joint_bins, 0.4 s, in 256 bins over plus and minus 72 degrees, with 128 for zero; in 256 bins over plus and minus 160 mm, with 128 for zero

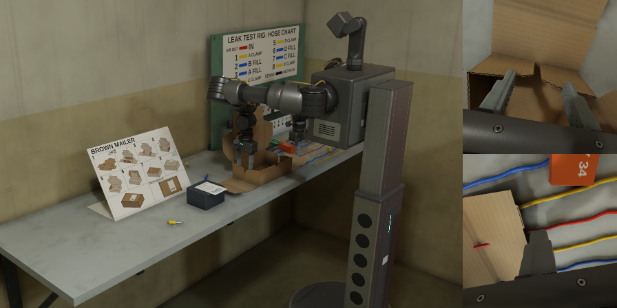R joints 89 35 -124 101 -56 -7 -26, 482 -288 834, 0 0 -100, 1 -100 0, 0. L joints 92 18 -116 104 -64 -5 84, 477 142 887, 1 0 -100, 100 0 1, 60. Torso joints 790. Base. Camera -912 1780 1721, 63 -70 -34, -74 -67 1

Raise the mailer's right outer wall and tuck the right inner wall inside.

128 128 128 127 128 128 127 2 128 128 128 128 128 128 128 143 128 128 128 128
